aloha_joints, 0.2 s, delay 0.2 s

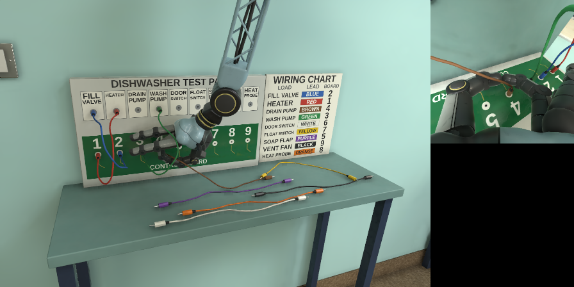R joints -9 62 -2 101 -38 -25 -19, 841 172 81, 54 32 -78, 22 84 50, 0, tips 0 -12 159, 30 125 157, 0 9 161, -30 125 157. Torso joints 705. Camera 118 626 450, 70 -62 -34, -66 -75 3
[-0.158, 1.074, -0.032, 1.769, -0.664, -0.430, -0.328, 0.00, 0.000, -0.012, 0.159, 0.030, 0.125, 0.157, 0.000, 0.009, 0.161, -0.030, 0.125, 0.157, 0.705]

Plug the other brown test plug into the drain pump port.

[-0.104, 1.018, -0.064, 1.889, -0.682, -0.479, -0.347, 0.00, 0.000, -0.010, 0.157, 0.030, 0.116, 0.163, 0.000, 0.004, 0.158, -0.030, 0.116, 0.164, 0.705]
